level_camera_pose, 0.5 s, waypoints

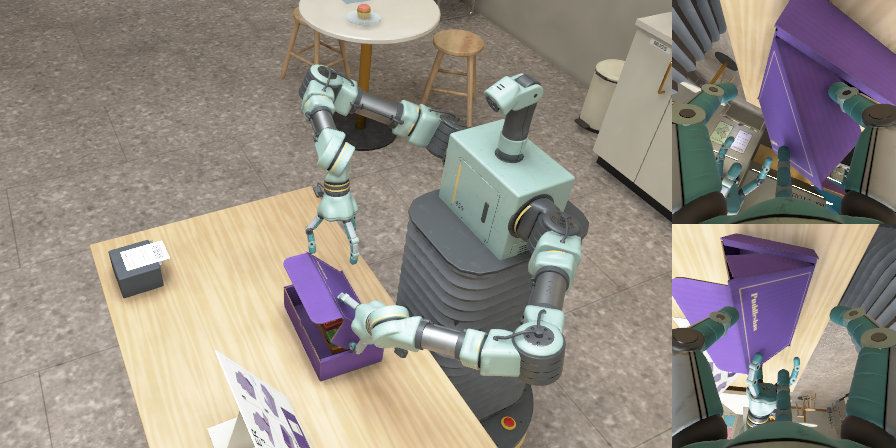R 52 1098 1142, 7 97 -23, 100 -6 4, 111, tips 0 -63 147, 56 32 147, -55 31 147. L 106 1180 989, -19 71 68, -25 63 -73, 111, tips 0 63 147, 56 -32 146, -55 -32 147. Base. Camera 2127, 3 67 74, 100 -4 0
R513774536507597477600494504111t500500500i500500500m500500500 L526795497481571568475563427111t500500500i500500500m500500500 B500500500

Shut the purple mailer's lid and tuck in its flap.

R509778520484598489593519531111m501500500 L526795497481571568475563427110t500499500m499503500
